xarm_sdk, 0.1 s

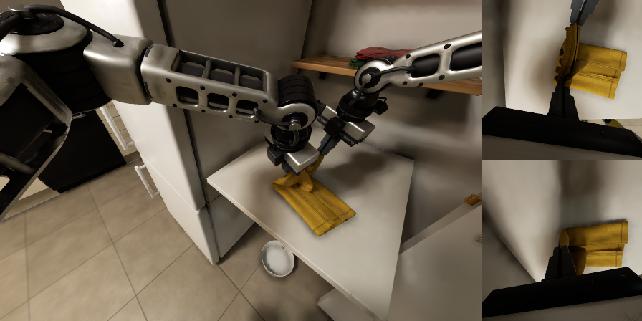R 507 -226 988, 17 11 -98, -83 -52 -20, 4. L 434 -107 987, 36 -20 -91, -83 -52 -21, 3. Base. Camera 125 3 1265, 76 2 -65, 3 -100 0
right.set_servo_cartesian([507.4, -226.4, 988.1, -168.2, -0.1, -57.8])
right.set_gripper_position(28)
left.set_servo_cartesian([433.7, -107.4, 987.2, -166.7, -20.5, -62.8])
left.set_gripper_position(20)
base.move(0.0, 0.0, 0.0)

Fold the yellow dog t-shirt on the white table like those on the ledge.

right.set_servo_cartesian([498.5, -232.8, 981.0, -167.4, 0.1, -57.9])
right.set_gripper_position(0)
left.set_servo_cartesian([424.8, -113.8, 981.2, -166.0, -20.3, -63.1])
left.set_gripper_position(33)
